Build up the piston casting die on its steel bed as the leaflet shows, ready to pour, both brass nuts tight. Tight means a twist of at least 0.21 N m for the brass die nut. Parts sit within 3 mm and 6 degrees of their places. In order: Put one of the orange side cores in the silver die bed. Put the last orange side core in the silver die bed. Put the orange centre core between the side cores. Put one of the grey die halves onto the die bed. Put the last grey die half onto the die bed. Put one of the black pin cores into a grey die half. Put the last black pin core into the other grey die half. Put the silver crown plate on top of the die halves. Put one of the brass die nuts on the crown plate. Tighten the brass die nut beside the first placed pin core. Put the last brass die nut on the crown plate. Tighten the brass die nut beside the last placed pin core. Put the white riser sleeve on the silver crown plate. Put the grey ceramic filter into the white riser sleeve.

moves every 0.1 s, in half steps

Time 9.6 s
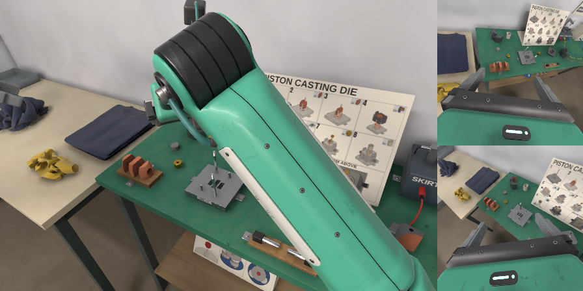C538 R486561352481565573597500525110e545588263 L387563387566564539560487421110e275581376

R499498499 L499498499
B501496500
B502487499
B503475497
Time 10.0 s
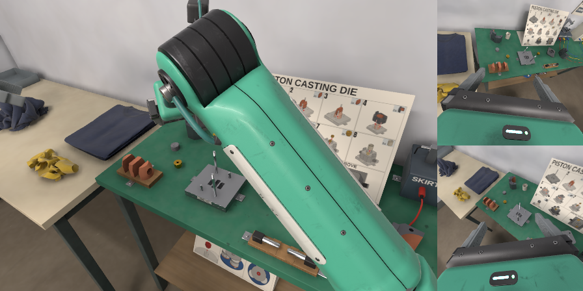C538 R487561352481566573597499525110e547588263 L388563387566564539560486421110e278581376

B505463495
B507453495
L507498496 B508445494
B509439493
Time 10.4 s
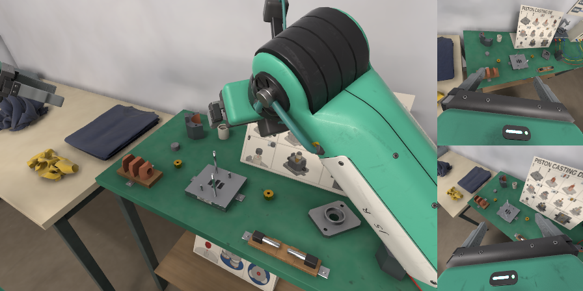C538 R513561346482566573597500523110e566588257 L414563383567564537558486420110e299581375

B510437493
B509437493
B509439493
B508445494
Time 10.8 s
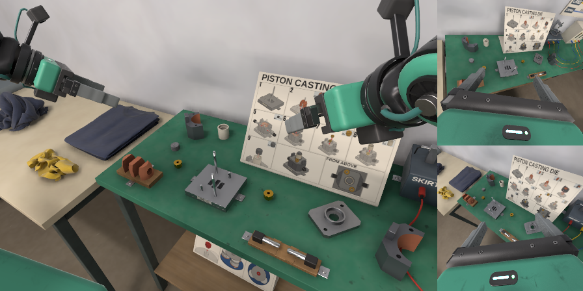C538 R542561339484565574598500522110e593588250 L444563378567565536557487419110e328581373

B507453494
B505463495
R490496499 B504475497
B502488499
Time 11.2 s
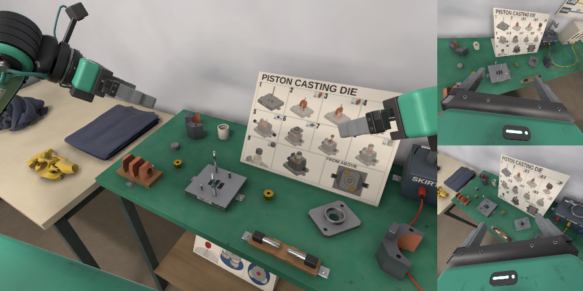C538 R557561335484565574598500520110e609588245 L459563375567565536556487418110e346581371

hold
hold
hold
hold
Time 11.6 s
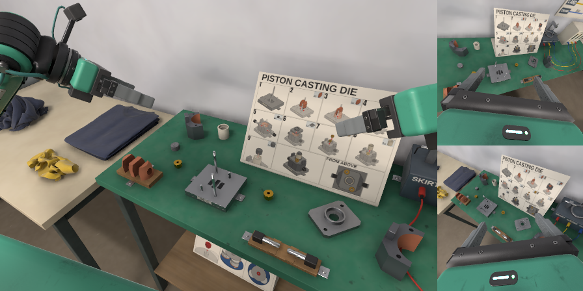C538 R556561335485566574598500520110e610588244 L458563375568564535556486418110e347581371

hold
hold
hold
L492508503499498501460
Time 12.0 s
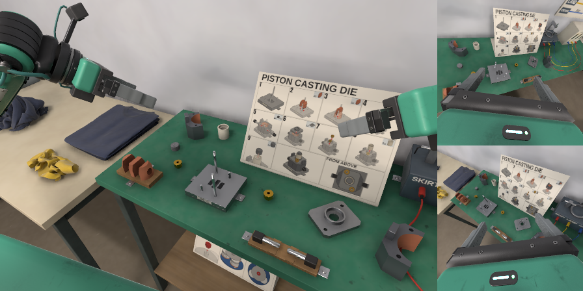C538 R556561335485565574598500520110e610588244 L459563375568565535556487418110e347581371

L487522507497496503460
L478542517497494506460
L468562528496490510460
L457584536493486513465
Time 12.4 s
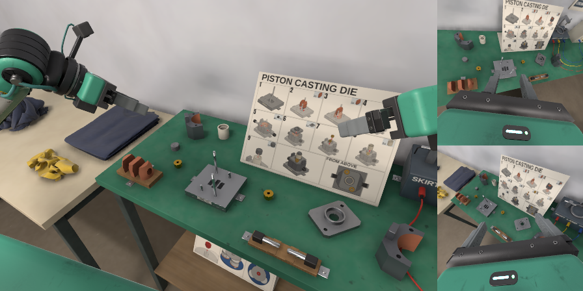C538 R556561335485565574598500520110e610588244 L453574380562569537561488422034e342584367

L451600542492484514500
L447606546493482516500
L444606546492480517500
L446606545492480517500
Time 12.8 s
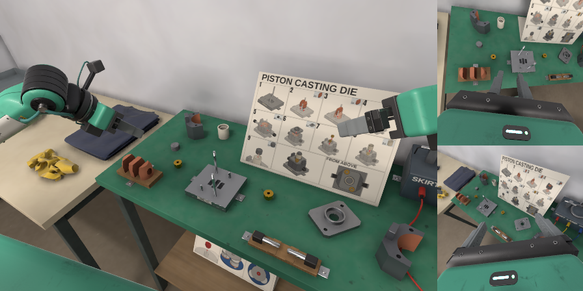C538 R556561335485565574598500520110e610588244 L442598391547578540573491432031e332590359

L447606546493480516500
L447604546496480516500
L449600542496482516500e484514479
L457590536496484513500e491512486
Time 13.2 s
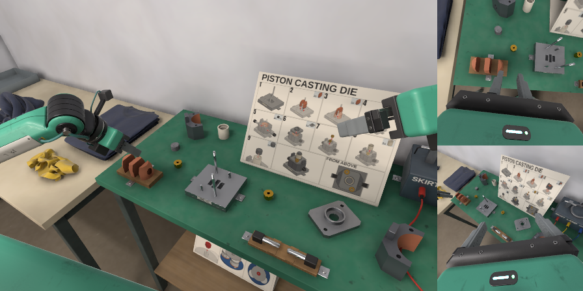C538 R556561335485565574598500520110e610588244 L432620400533585542582497443031e327594353

L468578530496486510500
L482562522499492507500
L492546514500496503500
L497528506
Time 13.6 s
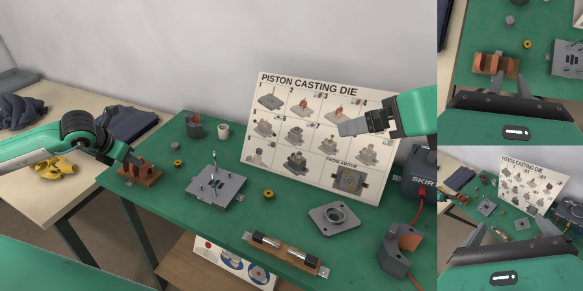C538 R556561335485566574598500520110e610588244 L428632405527586543585500447031e326598351

L500514503
hold
hold
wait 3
L498496496
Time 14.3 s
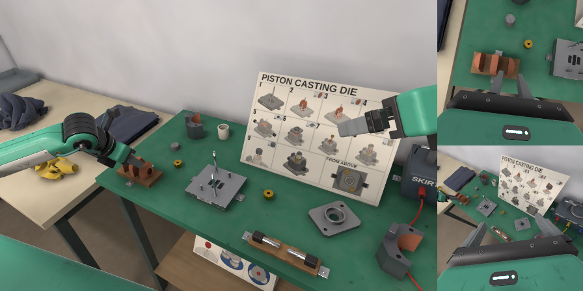C538 R556561335485565574598500520110e610588244 L429634405527586543585500447031e327599351

hold
hold
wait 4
L503506503
L507518507500500503500
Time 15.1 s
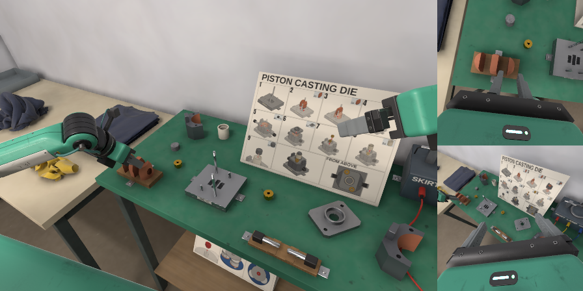C538 R556561335485565574598500520110e610588244 L429634406527586543585500447031e327599351

L512532514
L516540518
L515542519
L513538518
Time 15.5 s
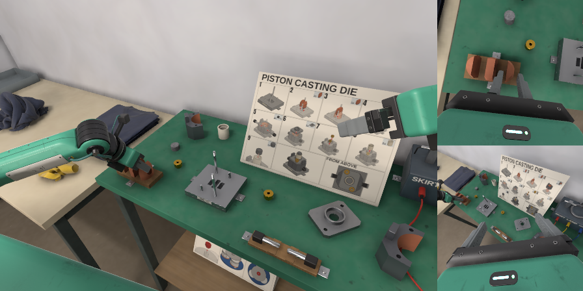C538 R556561335485566574598500520110e610588244 L432643409526587542585501447031e331603353

L507528513
L504516507
L502506504
hold
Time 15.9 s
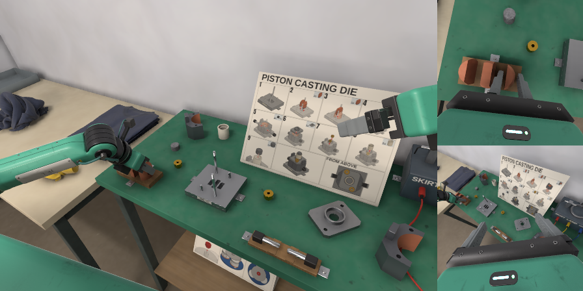C538 R556561335485565574598500520110e610588244 L433647412526587543585501447031e333606354

hold
L498498496500500500469
hold
L499498499
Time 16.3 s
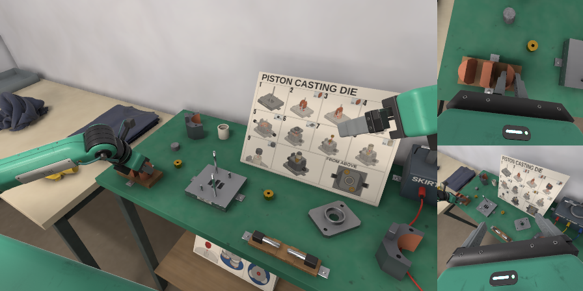C538 R556561335485565574598500520110e610588244 L433647411526587542585501447018e333606353

hold
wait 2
L500488500
L501474499
L514454494
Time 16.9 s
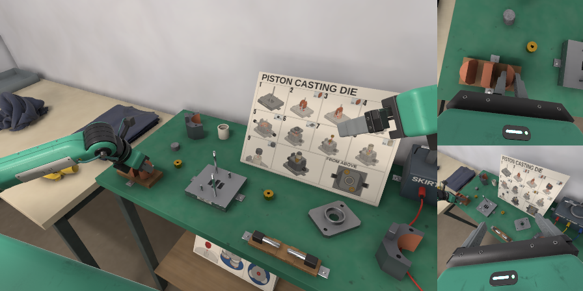C538 R556561335485566574598500520110e610588244 L433645412526587542585501447018e333605354

L528438488
L552438483
L573448476e565502545
L591458471e585508551
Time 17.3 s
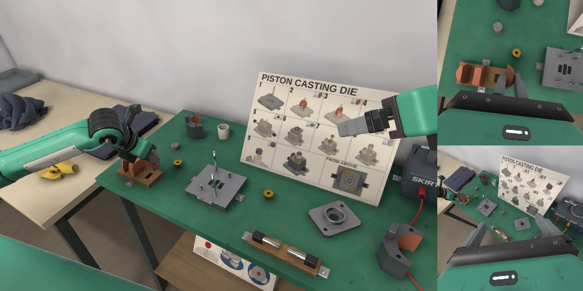C538 R556561335485566574598500520110e610588244 L442635409526587542585501447018e342605361

L604464469e600512552
L611480465e610518547
L611490465e613518539
L608506465e610520527
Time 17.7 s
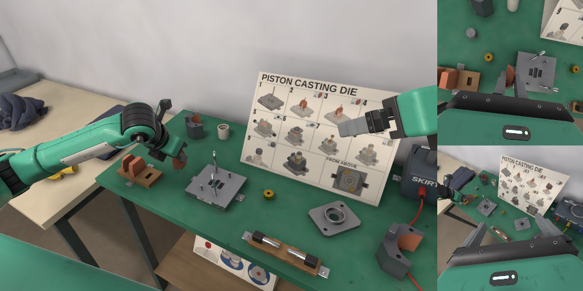C538 R556561335485566574598500520110e610588244 L467629402525587542585501447018e364608371

L605518465e605520518
L593528470
L576530476
L551530482500500500500
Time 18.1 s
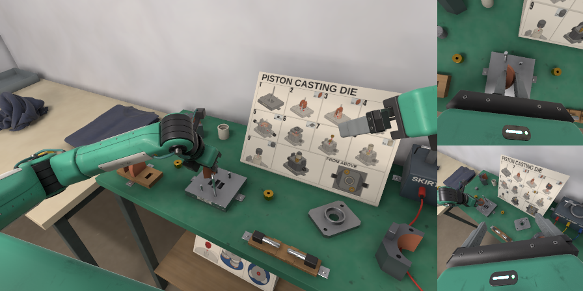C538 R557561335485565574598500520110e610588244 L488635396525587543585501447018e384612373

L531528488
L511520494
L500512497
hold
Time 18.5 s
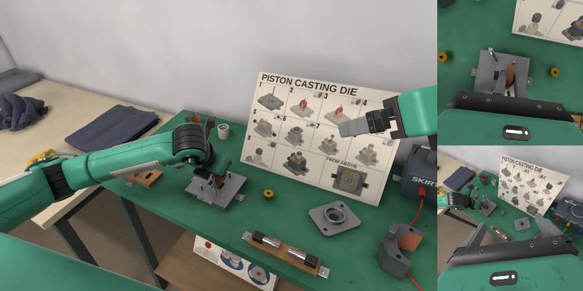C538 R556561335485565574598500520110e610588244 L492640394525587542585501448018e388615372

L499498499
hold
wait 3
L496496499
hold
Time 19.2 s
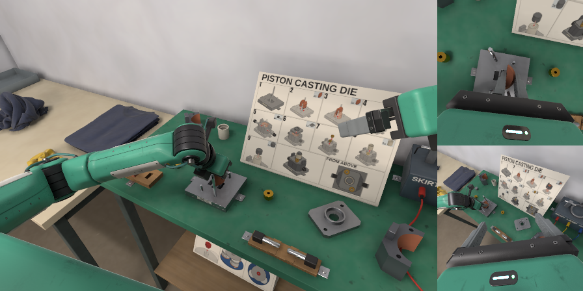C538 R556561335485565574598500520110e610588244 L492641394525587542585501447018e388615372

L496496499
hold
hold
L497498497
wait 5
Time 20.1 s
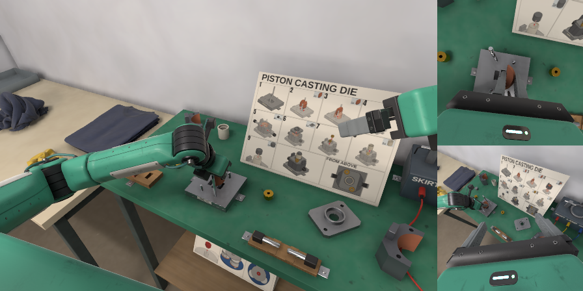C538 R556561335485565574598500520110e610588244 L492641394525587542585501447018e388615372

L497502497501500499500
L497506497
L497508497501500499500
L499506499
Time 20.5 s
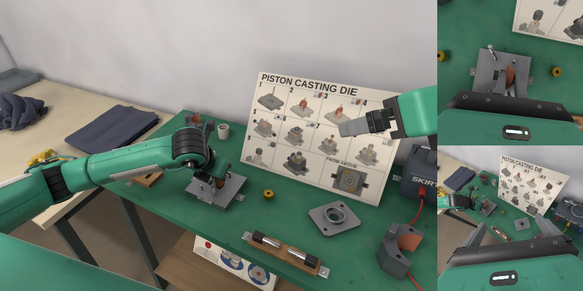C538 R556561335485565574598500520110e610588244 L492642394526587543585501447018e387616372

L497508497
L496508499
L496508499
L496508499
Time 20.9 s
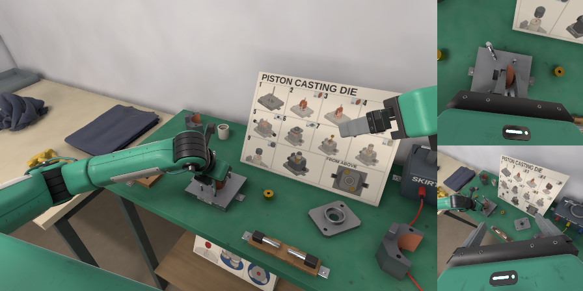C538 R557561335485565574598500520110e610588244 L492645394526587543585501448018e387617371

L497508500
L497504500
hold
hold
L499496499
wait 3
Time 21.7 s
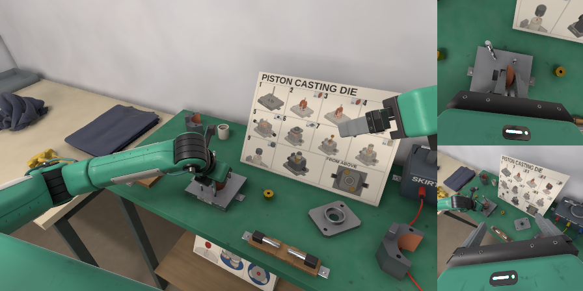C538 R556561335485565574598500520110e610588244 L492646394526587543585501448018e387617371

L497498500500500500510
L496498499500500500507
hold
hold
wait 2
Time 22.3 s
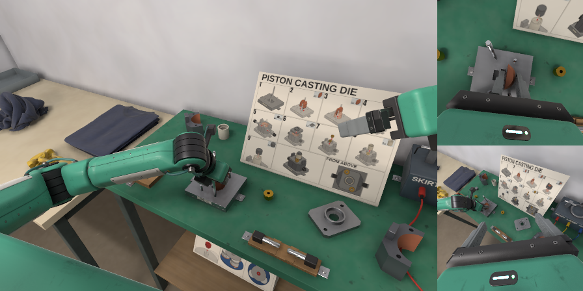C538 R556561335485565574598500520110e610588244 L492646394525587543585501448025e387617371

L496490493
L491478486
L484456476
L480438469
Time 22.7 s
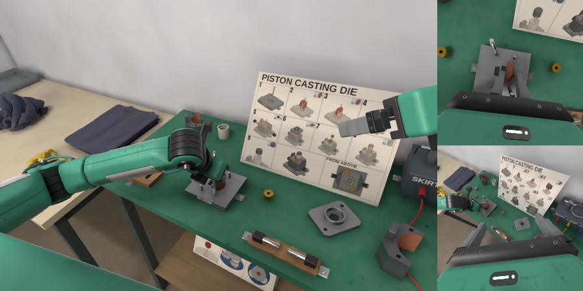C538 R556561335485565574598500520110e610588244 L491641391526587543585501447025e386616372

L477422467
L472418468
L461424474501500499500
L447432483503500497500e459456514
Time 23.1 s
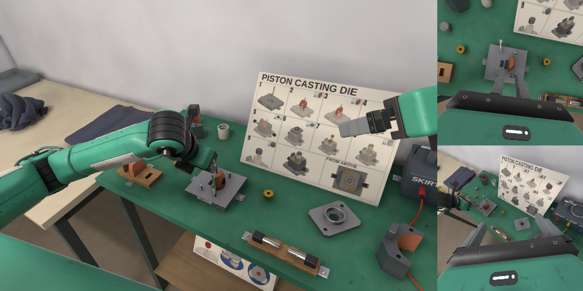C538 R557561335485565574598500520110e610588244 L483623385527586544585501447025e384610374

L423452487503500497500e422450509
L401472491503500497506e397464492
L385486493504500496500
L378490494507500496500
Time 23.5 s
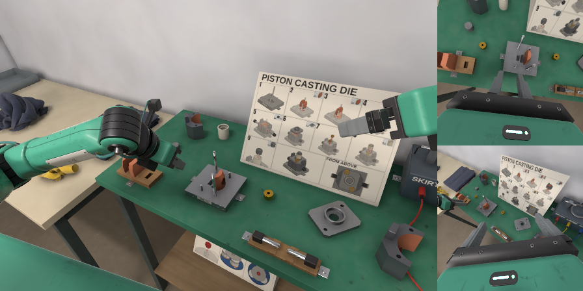C538 R556561335485565574598500520110e610588244 L465618383529584546585500447031e363602372

L378494503507500496500
L383500512506500497500
L390510531506500497500
L396520547506500497500
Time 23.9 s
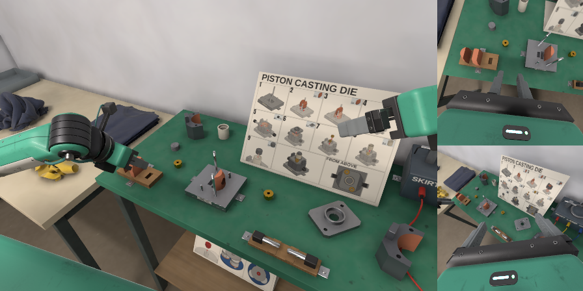C538 R556561335485565574598500520110e610588244 L440618386531581550585500447031e333597358

L402528564507500496500e398452416
L407532574507500496500
L410532577506500497500
L415532574504500496500
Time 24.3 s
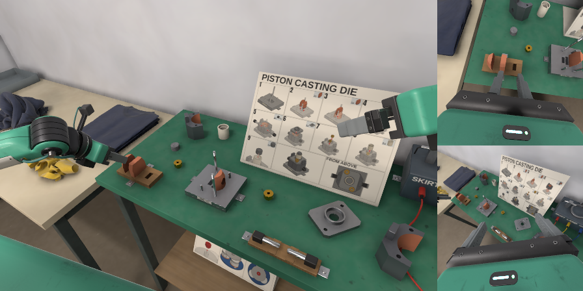C538 R556561335485565574598500520110e610588244 L418626404533578554585500447031e314588341

L431532564504500496500
L446532551506500497500
L467532535
L484530523
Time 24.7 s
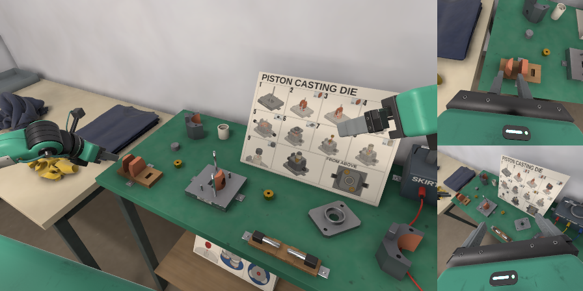C538 R556561335485565574598500520110e610588244 L408633414535575555585499447031e309584335

L496522513
L502512504
L501504499
hold
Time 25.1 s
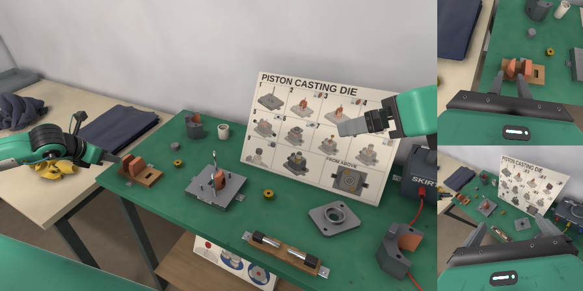C538 R556561335485566574598500520110e610588244 L408636415535575555585500447031e310586335

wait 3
L501498499
hold
L501498499
hold
hold
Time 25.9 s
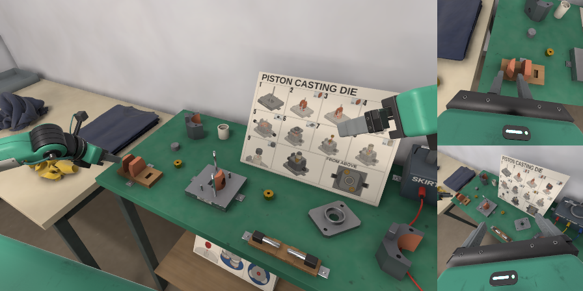C538 R556561335485566574598500520110e610588244 L408636416535575555585500447031e310586335

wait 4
L504506504
L509514511
L512526520
L516532527503498500500
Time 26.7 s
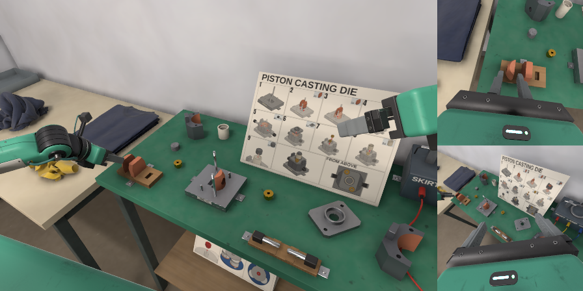C538 R556561335485566574598500520110e610588244 L410639418535576555585499447031e312589338

L516534527
L516532521
L510524515500500500500
L506514511
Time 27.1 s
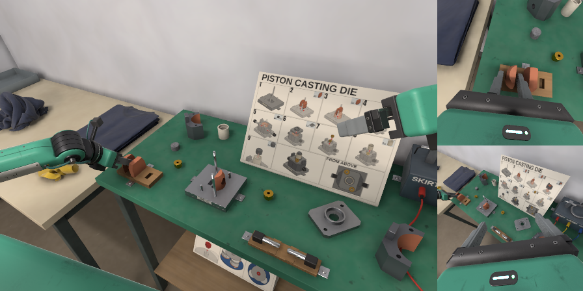C538 R556561335485566574598500520110e610588244 L413646423535575556585500448031e317595341

hold
hold
L500498497500500500469
hold
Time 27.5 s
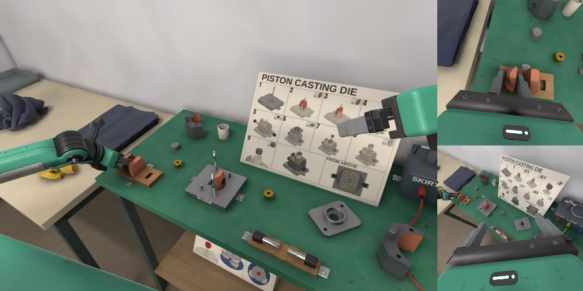C538 R556561335485565574598500520110e610588244 L414647424535575556585500448031e317596342

L499498499
hold
hold
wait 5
L499484499
